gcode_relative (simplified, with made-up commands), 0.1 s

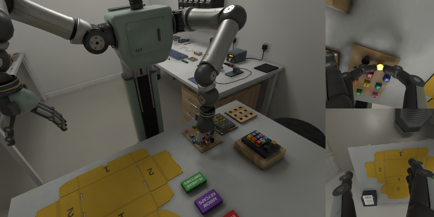R 420 -525 262, 0 0 -100, 0 100 0, 126, tips 0 -75 145, 23 74 147, 0 74 147, -23 74 147. L 554 34 19, 0 -1 -100, 27 -96 1, 11, tips 0 16 129, 23 -100 131, 0 -13 130, -23 -97 134. Base. Camera 998 -339 603, -76 33 -56, 46 88 -10

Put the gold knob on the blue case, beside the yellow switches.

T2 G91 G1 X0.0 Y0.2 Z3.5 A0.0 B0.0 C0.0 S0.0
T2 M100 (index) 0.0 1.6 1.4
